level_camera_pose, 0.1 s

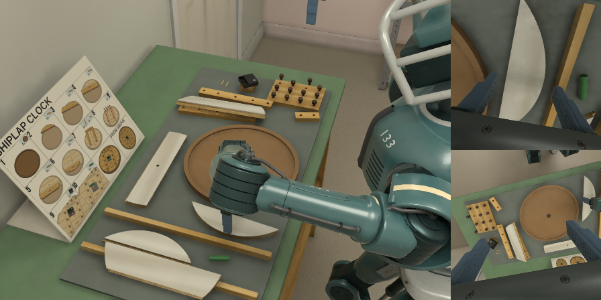R 203 576 1104, 0 100 0, -33 0 -94, 110. L 11 994 836, 0 100 1, -39 1 -92, 78. Base. Camera 1054, -1 68 73, 100 1 0
R551644526500600500467500406110 L503748459500600501461501408078 B500500500

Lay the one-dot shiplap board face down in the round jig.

L503750459
